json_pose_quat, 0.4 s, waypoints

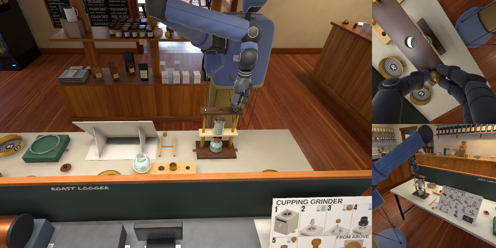R 636 -174 1141, 0 0 -100, -74 67 0, 12, tips 0 -18 176, 15 15 177, -15 19 178. Base. Camera 1480 -507 1763, -76 6 -65, 7 100 1
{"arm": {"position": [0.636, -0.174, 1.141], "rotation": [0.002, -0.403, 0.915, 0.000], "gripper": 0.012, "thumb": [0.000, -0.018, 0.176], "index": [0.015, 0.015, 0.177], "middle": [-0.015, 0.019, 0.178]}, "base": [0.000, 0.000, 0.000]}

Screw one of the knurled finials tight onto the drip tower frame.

{"arm": {"position": [0.634, -0.173, 1.141], "rotation": [0.001, -0.039, 0.999, 0.001], "gripper": 0.000, "thumb": [0.000, 0.001, 0.168], "index": [0.015, 0.003, 0.172], "middle": [-0.015, 0.004, 0.172]}}
